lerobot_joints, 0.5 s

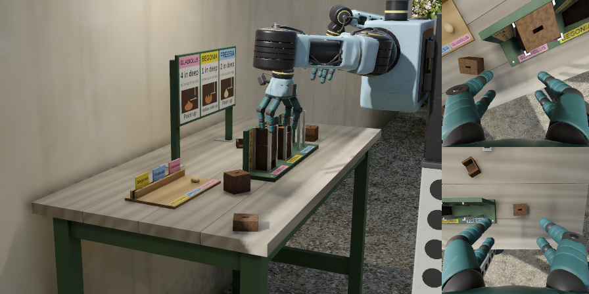R joints 87 105 -70 136 -85 88 -58, 351 -369 239, 26 0 -96, 0 -100 0, 74, tips 19 -45 131, 19 45 131, -19 45 131, -19 -45 131. L joints 98 59 -96 140 -90 86 -35, 326 157 164, 7 -1 -100, -44 -90 -2, 70, tips 18 43 131, 19 -43 131, -19 -43 131, -19 43 132. Torso joints 707. Base. Camera -214 1718 498, 41 -88 -24, -91 -42 0
{"right_j1.pos": 86.9, "right_j2.pos": 104.6, "right_j3.pos": -69.9, "right_j4.pos": 136.5, "right_j5.pos": -85.2, "right_j6.pos": 88.2, "right_j7.pos": -57.5, "right_grip.pos": 67, "right_thumb_x.pos": 18.7, "right_thumb_y.pos": -45.3, "right_thumb_z.pos": 131.0, "right_index_x.pos": 18.6, "right_index_y.pos": 45.3, "right_index_z.pos": 131.2, "right_middle_x.pos": -18.6, "right_middle_y.pos": 45.5, "right_middle_z.pos": 130.6, "right_ring_x.pos": -18.6, "right_ring_y.pos": -45.4, "right_ring_z.pos": 131.3, "left_j1.pos": 97.9, "left_j2.pos": 58.9, "left_j3.pos": -95.7, "left_j4.pos": 140.3, "left_j5.pos": -90.4, "left_j6.pos": 86.2, "left_j7.pos": -35.0, "left_grip.pos": 63, "left_thumb_x.pos": 18.5, "left_thumb_y.pos": 43.0, "left_thumb_z.pos": 131.0, "left_index_x.pos": 18.6, "left_index_y.pos": -43.3, "left_index_z.pos": 131.3, "left_middle_x.pos": -18.6, "left_middle_y.pos": -42.7, "left_middle_z.pos": 131.4, "left_ring_x.pos": -18.6, "left_ring_y.pos": 42.8, "left_ring_z.pos": 131.6, "t1.pos": 707.1, "forward.pos": 0.0, "left.pos": 0.0, "turn_left.pos": 0.0}

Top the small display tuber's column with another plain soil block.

{"right_j1.pos": 86.8, "right_j2.pos": 104.4, "right_j3.pos": -69.9, "right_j4.pos": 136.4, "right_j5.pos": -85.5, "right_j6.pos": 88.3, "right_j7.pos": -57.4, "right_grip.pos": 67, "right_thumb_x.pos": 18.7, "right_thumb_y.pos": -45.5, "right_thumb_z.pos": 131.0, "right_index_x.pos": 18.6, "right_index_y.pos": 45.3, "right_index_z.pos": 131.1, "right_middle_x.pos": -18.6, "right_middle_y.pos": 45.6, "right_middle_z.pos": 130.6, "right_ring_x.pos": -18.6, "right_ring_y.pos": -45.3, "right_ring_z.pos": 131.4, "left_j1.pos": 91.9, "left_j2.pos": 79.4, "left_j3.pos": -103.2, "left_j4.pos": 128.5, "left_j5.pos": -96.7, "left_j6.pos": 80.6, "left_j7.pos": -72.5, "left_grip.pos": 63, "left_thumb_x.pos": 18.3, "left_thumb_y.pos": 42.8, "left_thumb_z.pos": 130.7, "left_index_x.pos": 18.6, "left_index_y.pos": -43.0, "left_index_z.pos": 131.3, "left_middle_x.pos": -18.6, "left_middle_y.pos": -42.7, "left_middle_z.pos": 131.3, "left_ring_x.pos": -18.6, "left_ring_y.pos": 43.1, "left_ring_z.pos": 131.6, "t1.pos": 707.7, "forward.pos": 0.0, "left.pos": -0.1, "turn_left.pos": 0.0}
